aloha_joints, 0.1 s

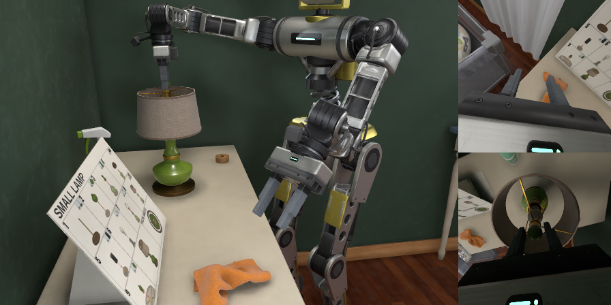R joints 108 57 -99 101 101 -94 -103, 441 -279 360, 0 0 -100, -56 -83 0, 37. L joints 33 1 26 90 5 -82 155, 593 365 225, 68 1 -73, 2 -100 0, 50. Torso joints 457. Base. Camera 1020 807 570, -57 -75 -34, -79 61 -2
[0.569, 0.025, 0.446, 1.579, 0.090, -1.425, 2.706, 0.46, 1.889, 0.999, -1.731, 1.762, 1.762, -1.648, -1.791, 0.34, 0.457, 0.000, 0.000, 0.000]

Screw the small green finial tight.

[0.569, 0.025, 0.446, 1.579, 0.090, -1.425, 2.706, 0.46, 1.889, 0.999, -1.730, 1.763, 1.761, -1.648, -2.156, 0.34, 0.457, 0.000, 0.000, 0.000]
